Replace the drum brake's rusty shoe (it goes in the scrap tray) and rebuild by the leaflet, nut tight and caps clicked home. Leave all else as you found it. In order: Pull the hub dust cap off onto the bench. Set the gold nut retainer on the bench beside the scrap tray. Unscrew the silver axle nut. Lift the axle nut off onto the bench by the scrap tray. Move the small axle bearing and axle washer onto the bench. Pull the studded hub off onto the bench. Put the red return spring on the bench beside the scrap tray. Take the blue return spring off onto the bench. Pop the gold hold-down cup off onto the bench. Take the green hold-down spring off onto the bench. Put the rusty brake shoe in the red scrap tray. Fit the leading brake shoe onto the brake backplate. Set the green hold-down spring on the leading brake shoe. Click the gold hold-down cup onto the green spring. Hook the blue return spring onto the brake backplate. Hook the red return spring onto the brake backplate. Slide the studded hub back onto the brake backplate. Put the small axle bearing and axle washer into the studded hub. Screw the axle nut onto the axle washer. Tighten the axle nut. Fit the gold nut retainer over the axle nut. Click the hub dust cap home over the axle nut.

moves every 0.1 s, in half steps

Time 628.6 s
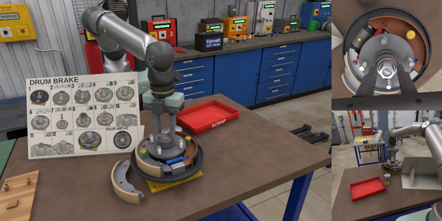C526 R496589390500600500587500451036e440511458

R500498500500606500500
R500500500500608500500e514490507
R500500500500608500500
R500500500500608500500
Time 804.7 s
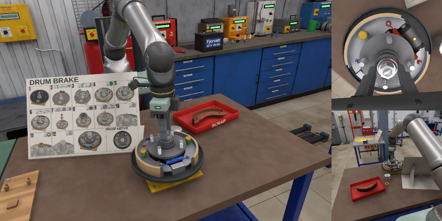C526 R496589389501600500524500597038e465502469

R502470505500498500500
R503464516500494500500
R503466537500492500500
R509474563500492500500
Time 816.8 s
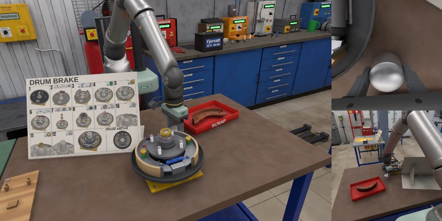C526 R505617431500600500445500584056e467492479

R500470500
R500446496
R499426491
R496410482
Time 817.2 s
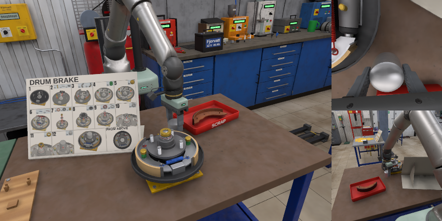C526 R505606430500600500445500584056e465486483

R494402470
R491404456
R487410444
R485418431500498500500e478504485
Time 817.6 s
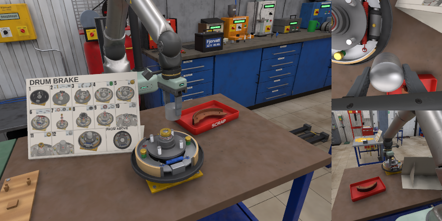C526 R503585421500600500445500584056e460481486

R484428422
R482446412
R482464406
R480492409
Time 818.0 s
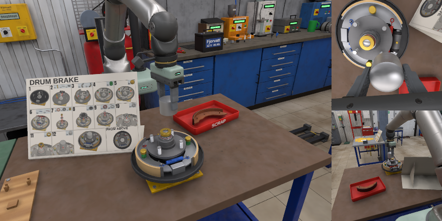C526 R499572402500600500444500583056e458488478

R484520423
R491546450
R496560475
R499552491
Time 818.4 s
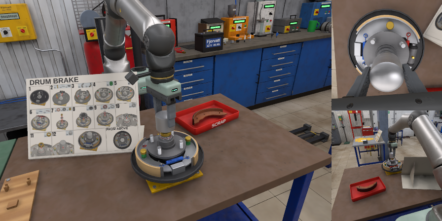C526 R497581390500600500444500583056e459499469

R499536497
R500516500
hold
hold
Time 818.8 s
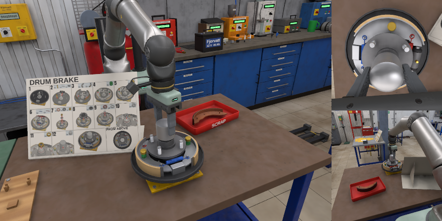C526 R496586389500600500444500583056e459501468

R500500500
R499502502499500502500
R503502503494500511500
R505504504489500517500
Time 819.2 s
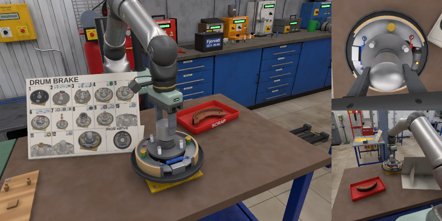C526 R497586390495600497444500583056e461501469

R505506504491500514500
R499508502495500507500
R496504499497500503500
R497502497500500500500
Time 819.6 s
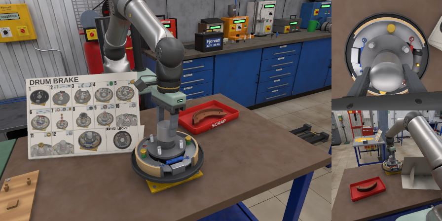C526 R497588390490599493444500583056e464500470

R497504497505500493500
R496512499509500486500
R498518499509500486500
R500524500506500489500
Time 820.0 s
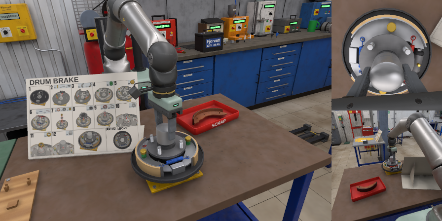C526 R496591390498600499445500583056e461502468

R500522500
R500514500501500498500
R500514500
R500518500
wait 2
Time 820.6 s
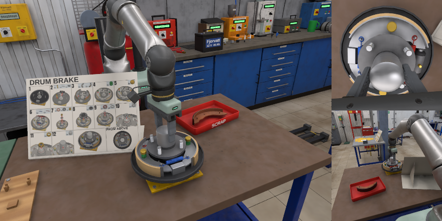C526 R496592390500600500444500583056e460503466

R500512500
R500506500
R500502500
R500496500
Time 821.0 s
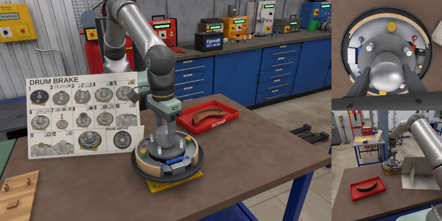C526 R496592390500600500444500583056e460503467

hold
hold
R500496500500500500518
hold
hold
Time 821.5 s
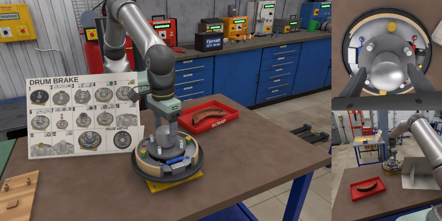C526 R496591390500600500444500583074e460503467

hold
R502496501
R500488500
R500474500
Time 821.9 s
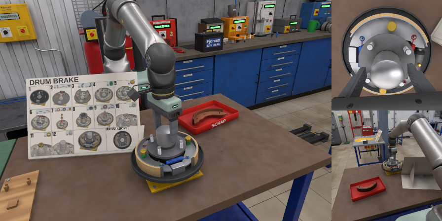C526 R496590390500600500444500583074e460502467

R500458500
R500444500
R500432500
R500430500500500500516
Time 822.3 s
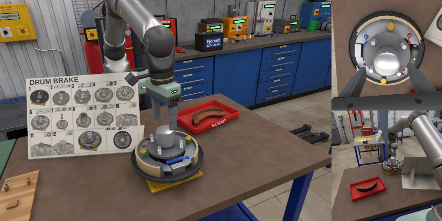C526 R496578390500600500445500583074e459498469

R500440500
R500454500
R500468500
R500482500
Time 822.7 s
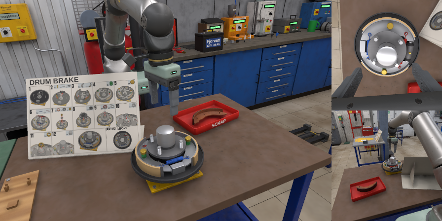C526 R496567390500600500445500583090e459496471

hold
hold
hold
hold
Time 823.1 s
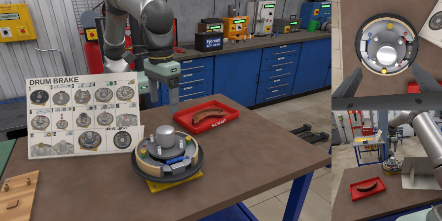C526 R496566390500600500444500583090e459496471

hold
hold
hold
hold
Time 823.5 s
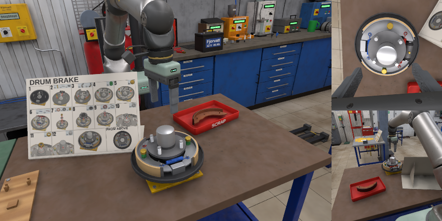C526 R496566390500600500444500583090e459496471

done
